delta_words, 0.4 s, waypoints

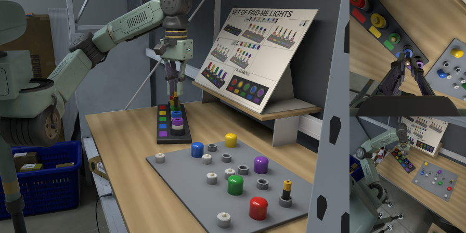R 4 244 945, 0 100 0, 77 0 -64, 12. Base. Camera 376, 0 33 94, 100 1 0

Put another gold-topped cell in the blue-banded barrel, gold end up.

R down 16 away 1 close 4
